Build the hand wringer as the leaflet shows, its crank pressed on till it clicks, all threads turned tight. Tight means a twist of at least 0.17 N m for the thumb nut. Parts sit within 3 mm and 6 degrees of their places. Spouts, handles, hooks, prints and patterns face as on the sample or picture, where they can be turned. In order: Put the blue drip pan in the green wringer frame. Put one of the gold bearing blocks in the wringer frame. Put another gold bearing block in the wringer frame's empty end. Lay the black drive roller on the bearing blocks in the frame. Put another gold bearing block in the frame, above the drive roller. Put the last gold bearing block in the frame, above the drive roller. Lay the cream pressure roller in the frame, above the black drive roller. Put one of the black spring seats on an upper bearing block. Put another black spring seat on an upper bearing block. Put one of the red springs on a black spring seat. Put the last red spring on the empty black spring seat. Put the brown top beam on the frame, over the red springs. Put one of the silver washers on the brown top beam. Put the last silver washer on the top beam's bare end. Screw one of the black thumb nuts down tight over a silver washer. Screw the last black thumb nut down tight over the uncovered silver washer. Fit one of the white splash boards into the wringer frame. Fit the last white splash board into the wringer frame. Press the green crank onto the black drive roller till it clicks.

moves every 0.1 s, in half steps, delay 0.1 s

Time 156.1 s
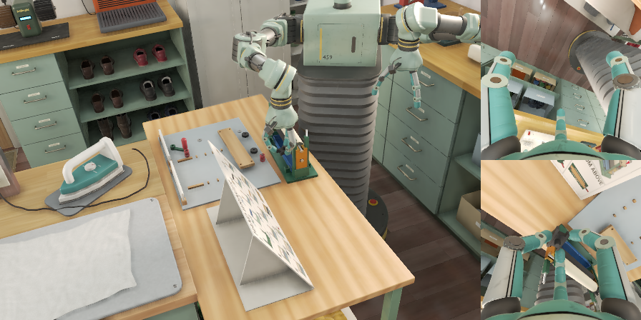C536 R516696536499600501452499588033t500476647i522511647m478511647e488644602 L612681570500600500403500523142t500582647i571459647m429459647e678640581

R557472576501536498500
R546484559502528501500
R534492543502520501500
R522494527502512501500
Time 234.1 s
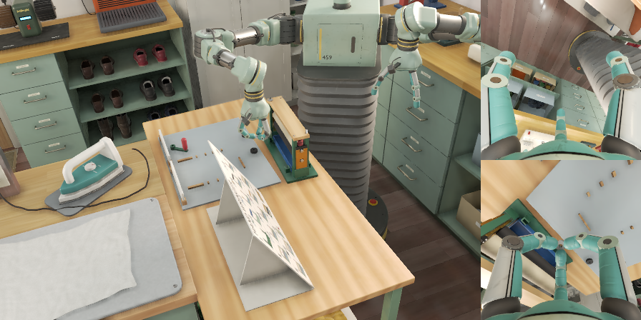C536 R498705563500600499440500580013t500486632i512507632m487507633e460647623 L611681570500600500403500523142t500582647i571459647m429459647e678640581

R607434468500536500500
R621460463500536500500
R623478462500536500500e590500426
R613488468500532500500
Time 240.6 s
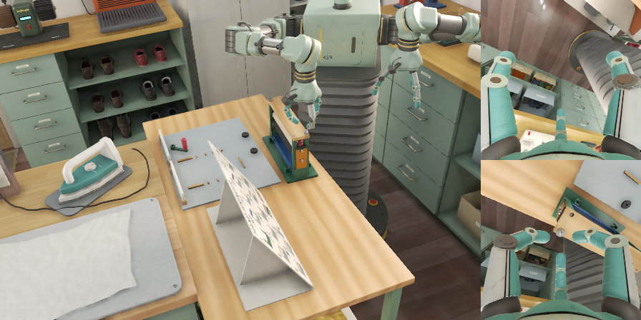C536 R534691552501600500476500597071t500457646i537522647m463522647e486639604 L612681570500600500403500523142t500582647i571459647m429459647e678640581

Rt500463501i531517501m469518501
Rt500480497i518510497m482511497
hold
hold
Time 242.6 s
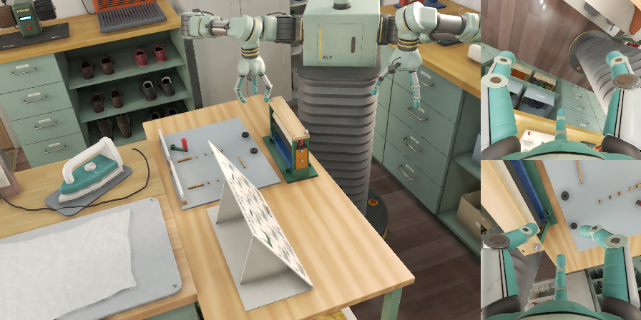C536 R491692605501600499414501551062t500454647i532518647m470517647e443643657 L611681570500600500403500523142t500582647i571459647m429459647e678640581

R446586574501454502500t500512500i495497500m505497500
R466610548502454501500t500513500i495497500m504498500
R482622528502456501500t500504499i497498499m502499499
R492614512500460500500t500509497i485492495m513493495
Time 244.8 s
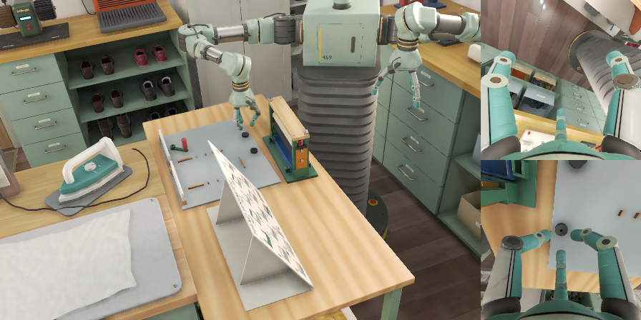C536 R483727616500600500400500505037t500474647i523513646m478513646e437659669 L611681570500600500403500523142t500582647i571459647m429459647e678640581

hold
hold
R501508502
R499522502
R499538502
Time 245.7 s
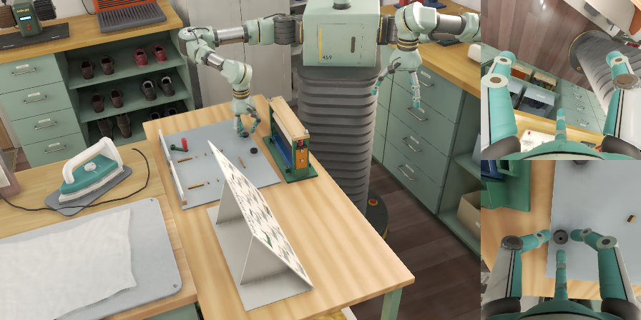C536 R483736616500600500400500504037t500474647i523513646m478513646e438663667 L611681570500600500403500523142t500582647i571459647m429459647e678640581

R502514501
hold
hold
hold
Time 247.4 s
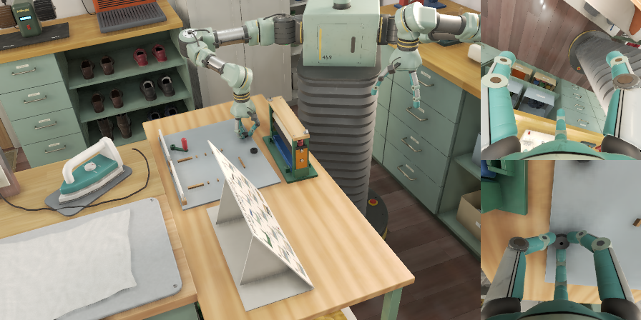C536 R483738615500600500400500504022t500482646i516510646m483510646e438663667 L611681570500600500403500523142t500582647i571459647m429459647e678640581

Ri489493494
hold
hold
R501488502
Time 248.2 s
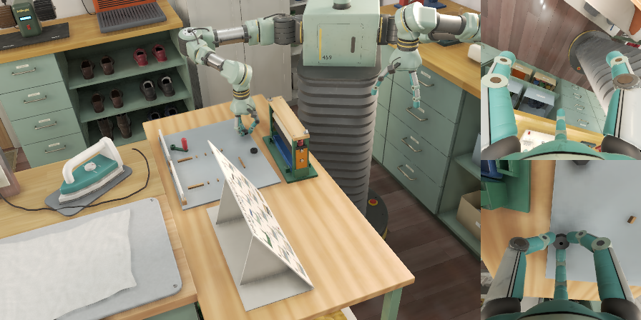C536 R483733615500600500400500503022t500482646i516509646m483510646e437661668 L611681570500600500403500523142t500582647i571459647m429459647e678640581

R515436500500468500500i490493495m511495495
R519440497500458500500
R522442496500456500500
R524444496500454500500e509462476
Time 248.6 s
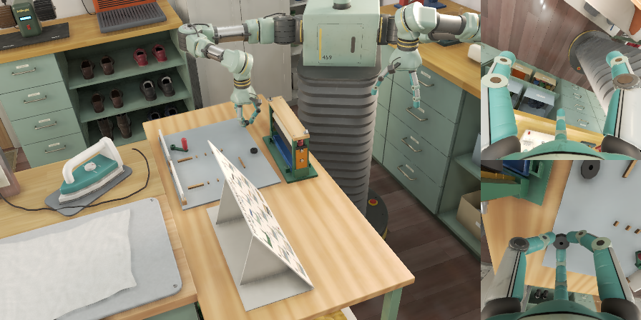C536 R485722615500600500402500481022t500482646i517509646m484510646e438657667 L611681570500600500403500523142t500582647i571459647m429459647e678640581

R526444497500456500500e510466474
R528446497500456500500e510464474
R528446496500456500500
R528446496500456500500
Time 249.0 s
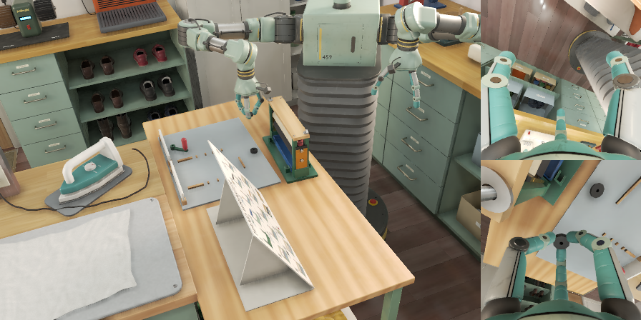C536 R490713614500600500410500456022t500482646i517509646m484510646e439651663 L611681570500600500403500523142t500582647i571459647m429459647e678640581

R528446496500454500500
R528446496500456500500
R528446496500456500500
R528446496500456500500
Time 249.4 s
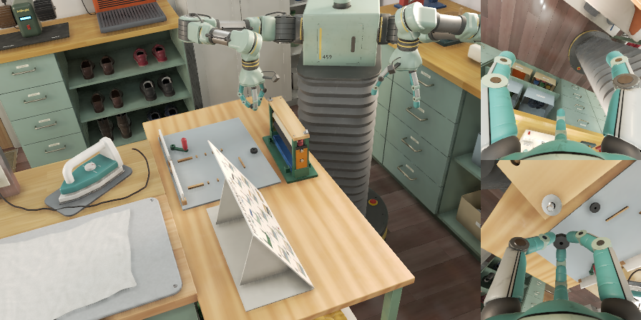C536 R494704613500600499425500433022t500482646i517509646m484510646e441645659 L611681570500600500403500523142t500582647i571459647m429459647e678640581

R530446496500454500500
R530446496500454500500
R530446496500456500500
R530446496500456500500
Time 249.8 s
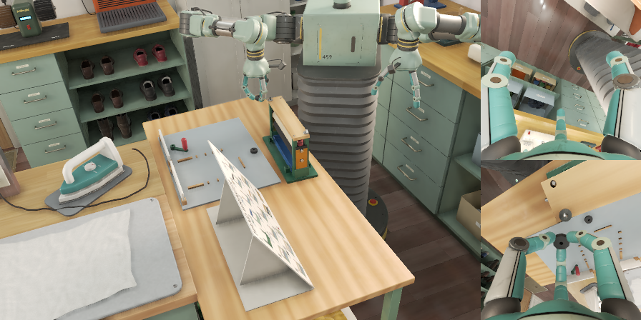C536 R499695612500600499446499416022t500482646i517509646m484510646e444639655 L611681570500600500403500523142t500582647i571459647m429459647e678640581

R531448494500456500500
R533450495500456500500
R535454493500456500500
R533470495500462500500
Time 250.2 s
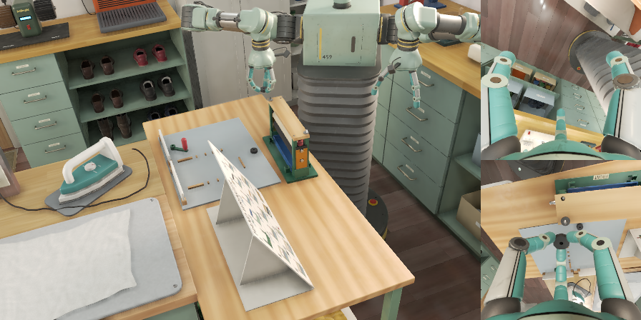C536 R505687610500600499471499404022t500482646i517509646m484510646e447633651 L611681570500600500403500523142t500582647i571459647m429459647e678640581

R528490496500468500500
R519504497500476500500
R510512501500482500500t500508496i489495495m510495496
R503510503500488500500
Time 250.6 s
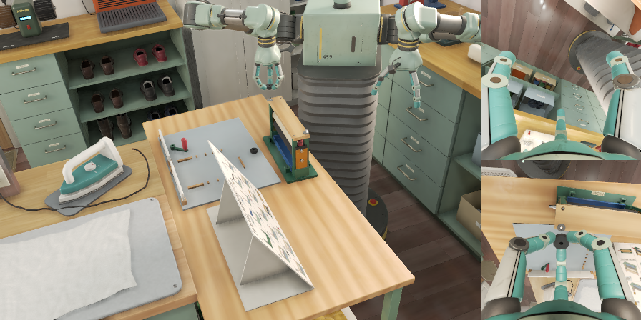C536 R509686609500600500487500401022t500482646i517509646m484510646e449631647 L611681570500600500403500523142t500582647i571459647m429459647e678640581

R501508504
hold
R501500502
hold
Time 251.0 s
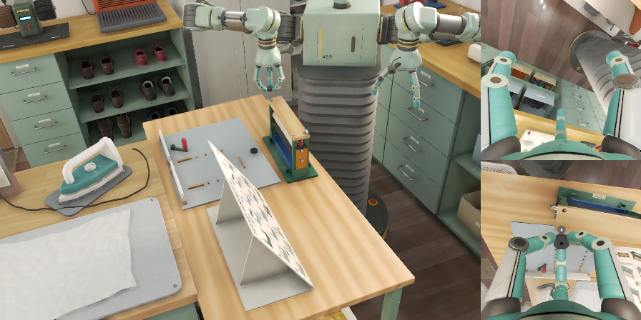C536 R509687610500600500490500401022t500482646i516510646m483510646e449632647 L611681570500600500403500523142t500582647i571459647m429459647e678640581

hold
R501498502500498500500
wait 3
R499504502
R499510502
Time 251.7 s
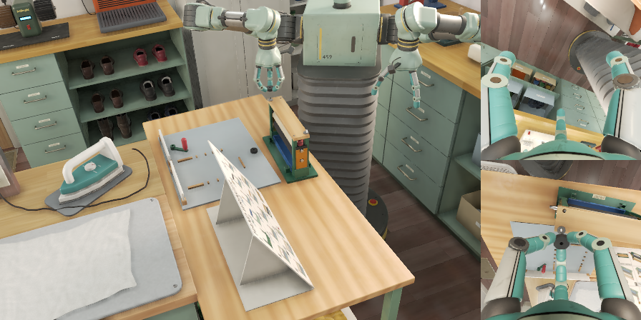C536 R509688610500600500491500400022t500482646i516510646m483510646e449632647 L611681570500600500403500523142t500582647i571459647m429459647e678640581

R499520502
R501524502
R501526502
R501522502
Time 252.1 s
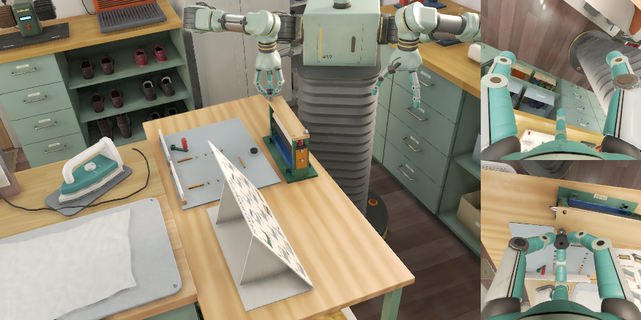C536 R509692610500600500491500400022t500482646i516510646m483510646e449634646 L611681570500600500403500523142t500582647i571459647m429459647e678640581

R501518502
R501514502
R501510502t500507497i490493495m511495495
R501506502
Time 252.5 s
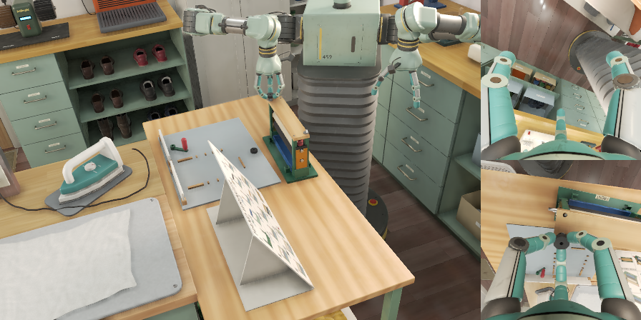C536 R509695610500600500491500400022t500482646i516510646m483510646e448636646 L611681570500600500403500523142t500582647i571459647m429459647e678640581

hold
R501500502
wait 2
R501500502502526501500
R501500502502556501500e504498495
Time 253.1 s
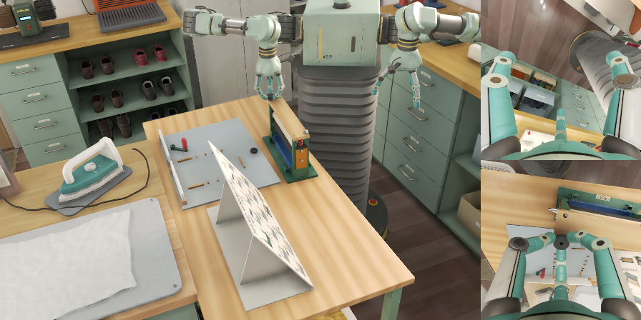C536 R508695610500600500488500401022t500482646i517509646m484510646e448636646 L611681570500600500403500523142t500582647i571459647m429459647e678640581

R502500501502592501500
R502500501500612500500
R502500501500626500500
R502500501500630500500
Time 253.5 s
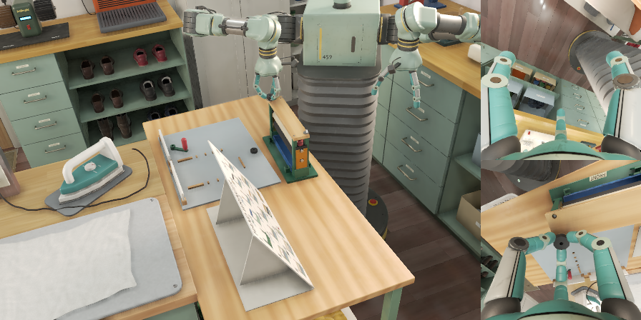C536 R509695610500600500434500425022t500482646i517509646m484511646e448637645 L611681570500600500403500523142t500582647i571459647m429459647e678640581

R502500501500632500500
R502500499500632500500
R502500501500634500500
R501500498500634500500
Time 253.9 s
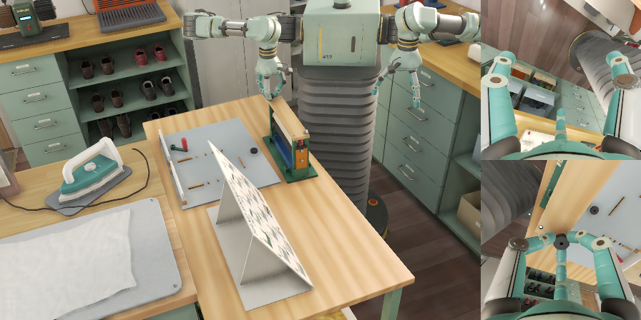C536 R509695609500600500400500494022t500482646i517509646m484511646e448640644 L611681570500600500403500523142t500582647i571459647m429459647e678640581

R500500500500632500500
R500500500500632500500e499512496
R500500500499632502500
R498500499499634502500i489495495m510494495
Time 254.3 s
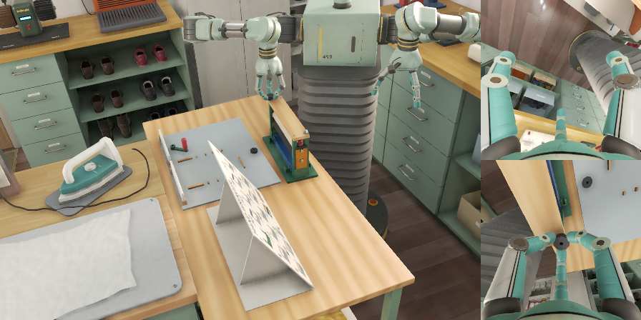C536 R509695609500600500425500566022t500482646i517509646m484511646e448642644 L611681570500600500403500523142t500582647i571459647m429459647e678640581

R498500499500632500500
R498500499500632500500
R498500501500632500500
R498500501500632500500
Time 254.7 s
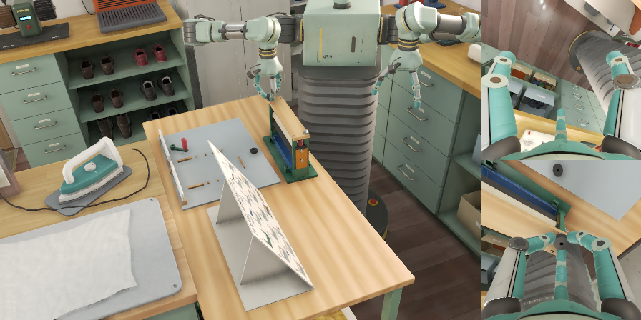C536 R509695609500600500494500600022t500482646i516510646m483510646e447645643 L611681570500600500403500523142t500582647i571459647m429459647e678640581

R499500502500632500500
R499500502500634500500
R499500504499634502500
R499500504499632502500e500514494
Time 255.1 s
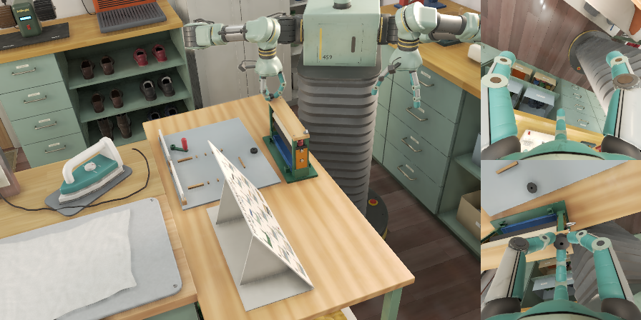C536 R508696609500600500567500575022t500482646i516510646m484510646e447648642 L611681570500600500403500523142t500582647i571459647m429459647e678640581

R499500504500632500500
R499500504500632500500
R499500504500632500500
R501500504500632500500
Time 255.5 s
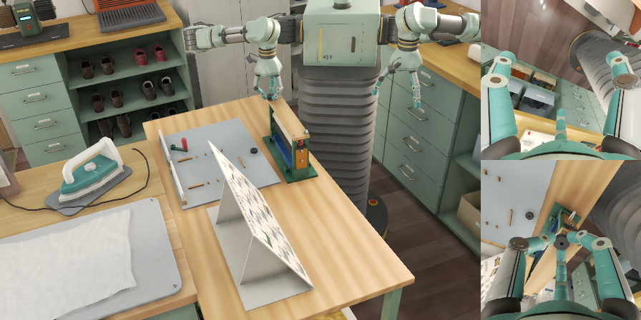C536 R508696609500600500600500506022t500482646i516510646m484510646e447651641 L611681570500600500403500523142t500582647i571459647m429459647e678640581

R501500504500632500500
R501500504500628500500
R501498504500610500500
R501500502500588500500
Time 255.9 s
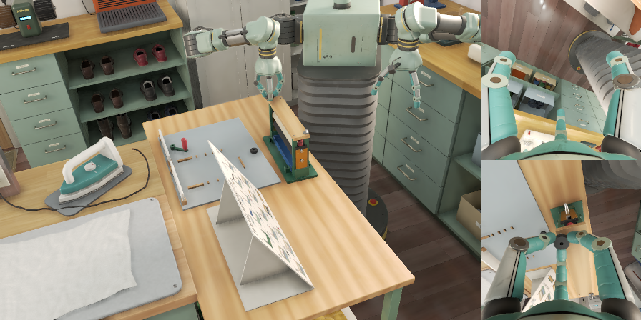C536 R508696610500600500577500436022t500482646i516510646m484510646e447655639 L611681570500600500403500523142t500582647i571459647m429459647e678640581

R501500502500572500500
R501498502500564500500e510542478
R501498502500562500500
R501500502500562500500t500505498i491495495m508495496
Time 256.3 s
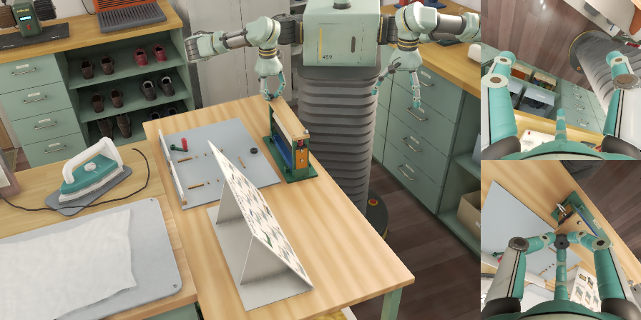C536 R508696610500600500544500410022t500482646i517510646m484510646e449661636 L611681570500600500403500523142t500582647i571459647m429459647e678640581

R501500502500546500500t500506498i490494495m509495496
Ri489494495
Rt500507497i489494495m510494495
R501500502500500500500t500508497
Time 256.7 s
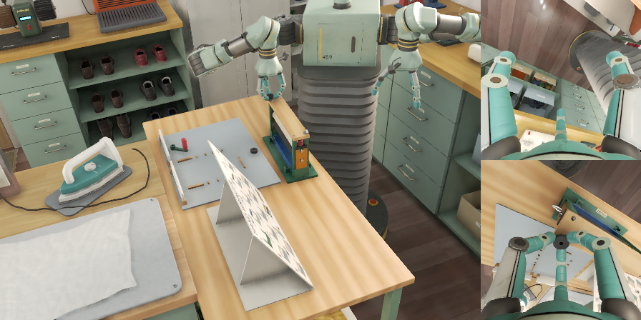C536 R508696610500600500525500403022t500482646i517509646m484510646e451669633 L611681570500600500403500523142t500582647i571459647m429459647e678640581

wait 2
R501498502500498500500t500506497i491495496m508496496
R501498502500494500500t500502499i496498499m503498499
R501498502500492500500t500499500i501500500m499500500
R501500502500488500500t500498500i502501500m498501500
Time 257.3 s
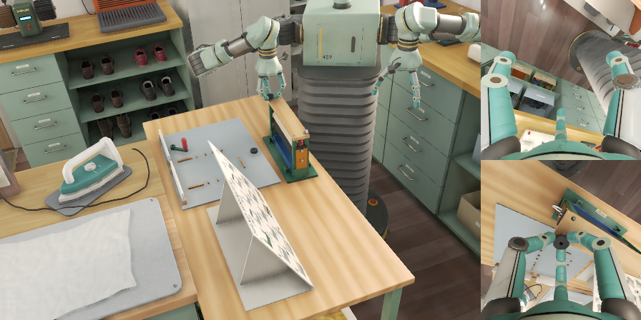C536 R508696610500600500527500404024t500481646i517510646m483510646e451669633 L611681570500600500403500523142t500582647i571459647m429459647e678640581

R501500502500468500500t500497500i503502500m498502500
R501500502500440500500t500496500i504502500m497502500
R500498500500406500500t500493500i505503500m494504500
R500498500500382500500m495503500
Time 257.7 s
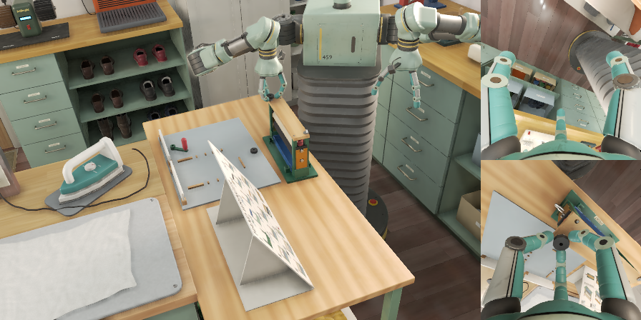C536 R508696609500600500555500416033t500476646i521512646m479512646e450667634 L611681570500600500403500523142t500582647i571459647m429459647e678640581

R500498500500368500500i503502500
R501498502498364499500
R501496502498364499500
R501498502500364500500
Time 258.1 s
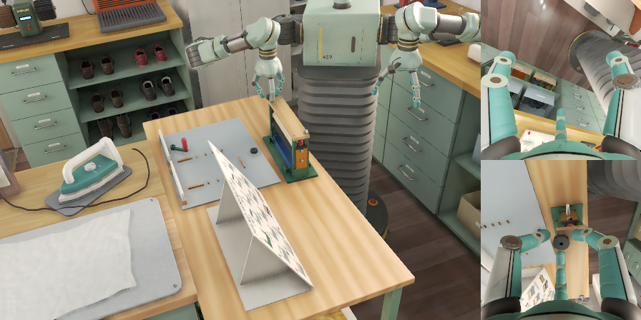C536 R508696609500600500598500481040t500472646i524514646m476514646e449661636 L611681570500600500403500523142t500582647i571459647m429459647e678640581

R501498502500364500500
R501498502500362500500
R501496502500362500500
R501496502500362500500
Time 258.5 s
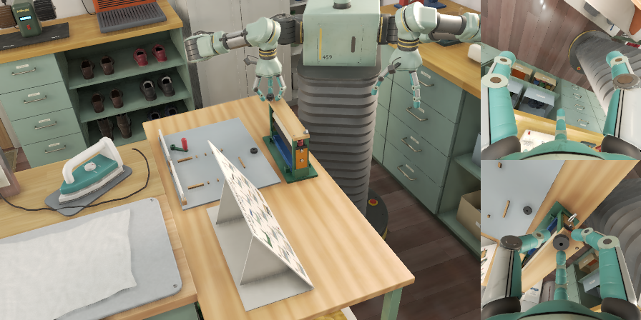C536 R509696609500600500581500559040t500472646i524514646m476514646e448656638 L611681570500600500403500523142t500582647i571459647m429459647e678640581

R501498502500362500500
R501498502500362500500
R499498502498362499500
R499496502498362499500
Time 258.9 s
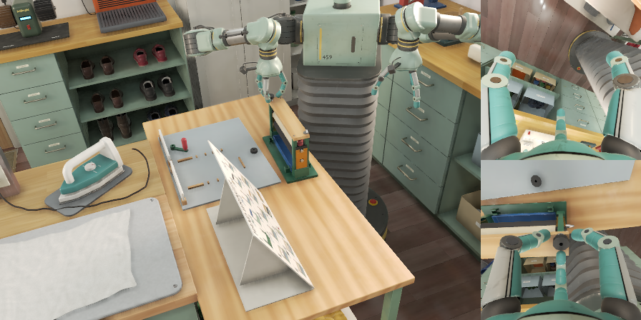C536 R509696609500600500511500599040t500472646i524514646m476514646e447651640 L611681570500600500403500523142t500582647i571459647m429459647e678640581

R501498502500364500500
R501498502500362500500
R501498502500362500500
R501498502500362500500
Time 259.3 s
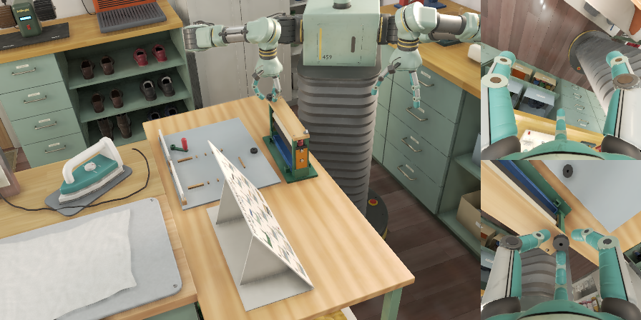C536 R509696609500600500434500575040t500472646i524514646m476514646e447648641 L611681570500600500403500523142t500582647i571459647m429459647e678640581

R501496502500362500500
R501498502500362500500
R499496502500362500500
R499498502500364500500
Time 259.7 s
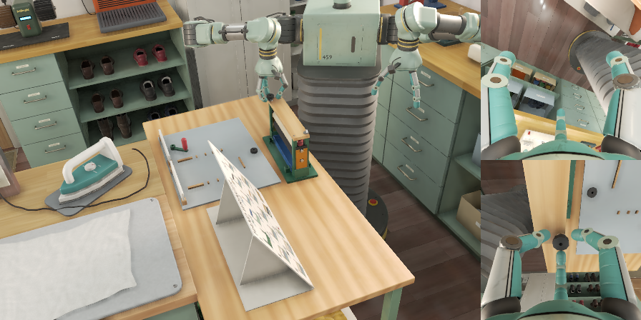C536 R509696609500600500400500503040t500472646i524514646m476514646e447645643 L611681570500600500403500523142t500582647i571459647m429459647e678640581

R501498502500364500500
R501498502500362500500
R501498502500362500500
R501498502500362500500
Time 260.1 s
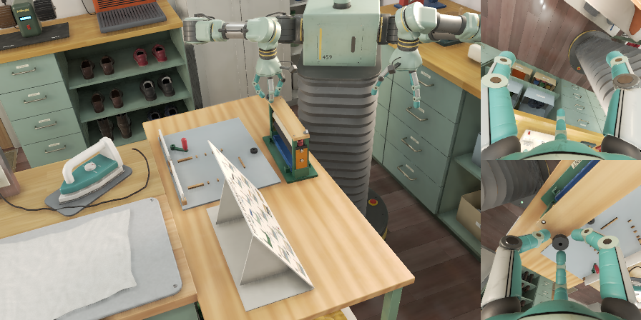C536 R508696609500600500430500429040t500472646i524514646m476514646e448642644 L611681570500600500403500523142t500582647i571459647m429459647e678640581

R501498502500362500500
R501498502500366500500
R501496502500384500500
R501496502500412500500
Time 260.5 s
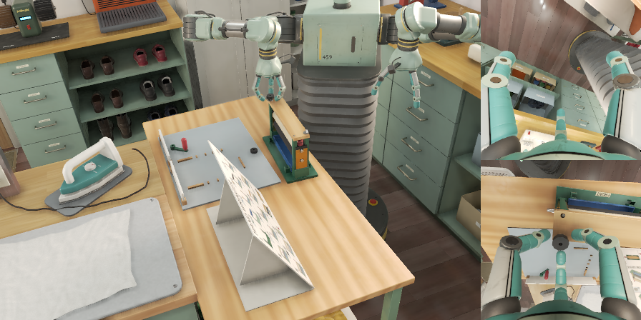C536 R509696609500600500502500400040t500472646i524514646m476514646e448640644 L611681570500600500403500523142t500582647i571459647m429459647e678640581

R501498502500446500500
R499498502
hold
hold
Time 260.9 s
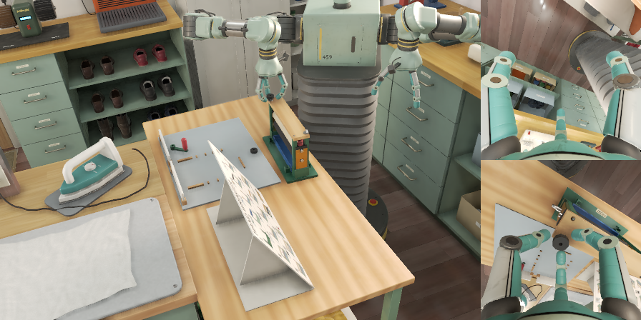C536 R508696609500600500525500403040t500472646i524514646m476514646e448639645 L611681570500600500403500523142t500582647i571459647m429459647e678640581

hold
R501498502500504500500t500504500i497498500m503498500
R501498502500506500500i496498500m508495500
R501498502500506500500t500504500
R501498502500506500500t500504500i496498500m504498500
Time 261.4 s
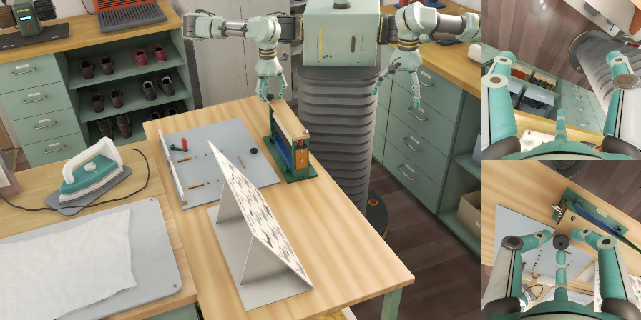C536 R508696609500600500523500403032t500476646i521512646m480512646e448639645 L611681570500600500403500523142t500582647i571459647m429459647e678640581

R501498502500506500500t500504500i496498500m503498500
R501498502500512500500t500504500i496498500
R501496502500532500500t500502499i497498499m504498499
R501498502500560500500t500502499i497498498m505497498
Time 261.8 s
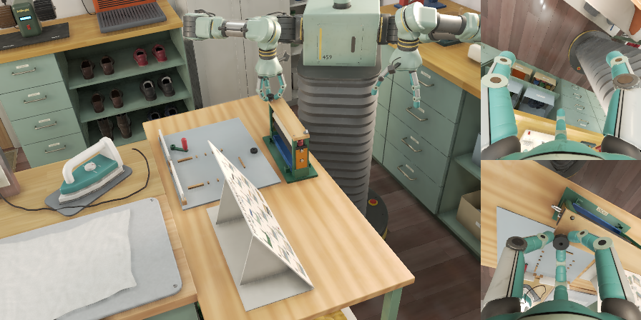C536 R508696609500600500518500402025t500480647i518510646m483510647e448640645 L611681570500600500403500523142t500582647i571459647m429459647e678640581

R501498502500592500500t500503499i496498498
R501498502500616500500t500503498m505496497
R501496502500630500500t500504498
R502496501500636500500i495498498m505496497e500512494
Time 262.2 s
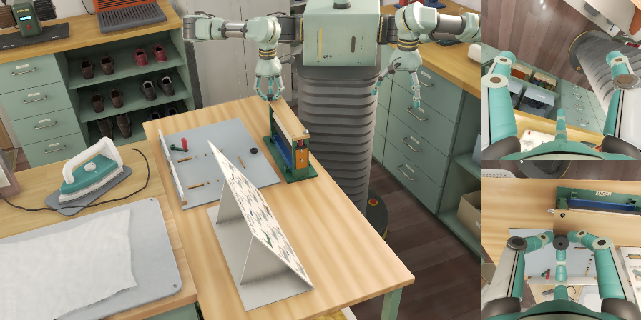C536 R508696609500600500464500407023t500480646i517510646m484509646e448642644 L611681570500600500403500523142t500582647i571459647m429459647e678640581

R502496501500638500500t500505498i494497497m506496497
R502496501500638500500m507496497
R502496501499638502500
R502496501499638502500
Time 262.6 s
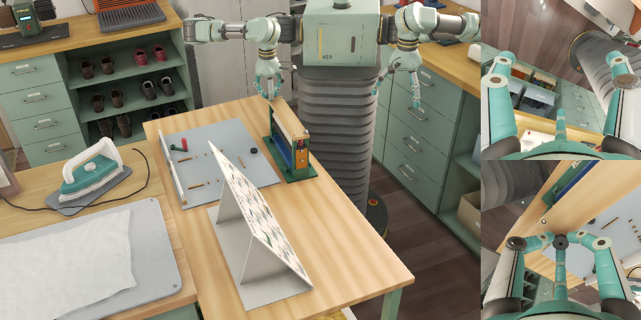C536 R508696609500600501407501463023t500480646i517509645m484509646e447644643 L611681570500600500403500523142t500582647i571459647m429459647e678640581

R502496501499638502500
R502496501498638499500
R502496501498638499500
R499498502500638500500
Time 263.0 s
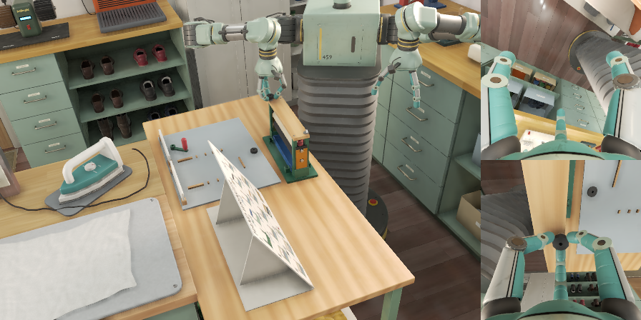C536 R509696609500600500410500543023t500480646i517510645m484509646e447647642 L611681570500600500403500523142t500582647i571459647m429459647e678640581

R502498501500636500500
R500496500500636500500
R500496500499636502500
R499496502499638502500
